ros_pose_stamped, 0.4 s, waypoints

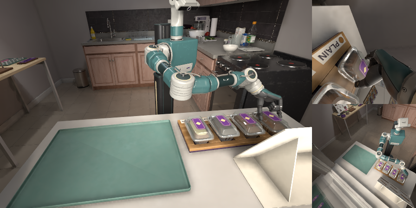R 591 172 76, 52 -18 -83, 34 94 1, 58, tips 15 -3 124, 15 96 125, 6 43 74, -10 40 66, -21 39 59. Base. Camera 898 -590 516, -78 40 -49, 48 88 -4
pose: {position: {x: 0.5908, y: 0.1724, z: 0.0762}, orientation: {x: 0.165, y: 0.943, z: -0.047, w: 0.285}}
gripper: {position: 0.0576}
thumb: {thumb_x: 0.0150, thumb_y: -0.0027, thumb_z: 0.1243}
index: {index_x: 0.0152, index_y: 0.0964, index_z: 0.1254}
middle: {middle_x: 0.0064, middle_y: 0.0434, middle_z: 0.0738}
ring: {ring_x: -0.0099, ring_y: 0.0400, ring_z: 0.0658}
little: {little_x: -0.0214, little_y: 0.0385, little_z: 0.0591}
base: {forward: 0.0000, left: 0.0000, turn_left: 0.000}

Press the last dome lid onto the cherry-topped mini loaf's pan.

pose: {position: {x: 0.5908, y: 0.1725, z: 0.0761}, orientation: {x: 0.165, y: 0.943, z: -0.047, w: 0.285}}
gripper: {position: 0.0319}
thumb: {thumb_x: 0.0150, thumb_y: 0.0112, thumb_z: 0.1253}
index: {index_x: 0.0150, index_y: 0.0825, index_z: 0.1263}
middle: {middle_x: 0.0064, middle_y: 0.0434, middle_z: 0.0708}
ring: {ring_x: -0.0099, ring_y: 0.0400, ring_z: 0.0628}
little: {little_x: -0.0204, little_y: 0.0395, little_z: 0.0571}
